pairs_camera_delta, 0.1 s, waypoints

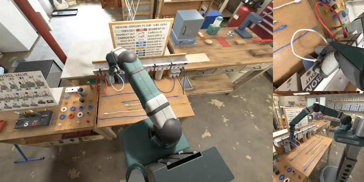R -181 -163 1018, 48 12 87, -82 42 39, 2, tips 19 34 107, 19 57 108, 7 46 60. Base. Head -18 58. Camera 980, 0 -53 -85

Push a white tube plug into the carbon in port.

position x=-3 y=-7 z=+3 rotation rx=-0.2 ry=+0.4 rz=+0.1 grip=-2 thumb thumb_x=+0 thumb_y=+19 thumb_z=-13 index index_x=+4 index_y=-18 index_z=-13 middle middle_x=+0 middle_y=-2 middle_z=+2 | base forward=+0 left=+0 turn_left=+0.0 | head pan=-0.6 tilt=-0.3
